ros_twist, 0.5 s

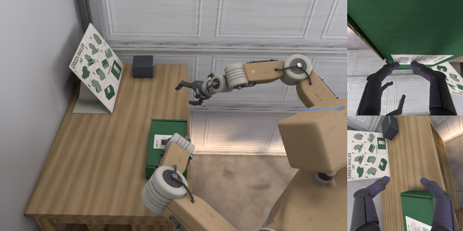R 661 -192 991, 76 -2 -65, -62 -31 -72, 70, tips 0 -44 146, 0 43 146. L 563 -24 910, 53 -53 -66, 71 70 1, 24, tips 0 20 146, 0 -20 146. Base. Camera 3 631 1825, 49 -56 -67, -75 -66 1

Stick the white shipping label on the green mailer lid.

right_twist: {linear: {x: 0.001, y: -0.001, z: -0.001}, angular: {x: 0.00, y: 0.00, z: 0.00}}
right_gripper: {position: 0.070}
right_thumb: {thumb_x: 0.000, thumb_y: 0.000, thumb_z: 0.000}
right_index: {index_x: 0.000, index_y: 0.000, index_z: 0.000}
left_twist: {linear: {x: -0.044, y: 0.061, z: 0.094}, angular: {x: 0.00, y: 0.00, z: 0.02}}
left_gripper: {position: 0.024}
left_thumb: {thumb_x: 0.000, thumb_y: 0.000, thumb_z: 0.000}
left_index: {index_x: 0.000, index_y: 0.000, index_z: 0.000}
cmd_vel: {linear: {x: 0.000, y: 0.000}, angular: {z: 0.000}}
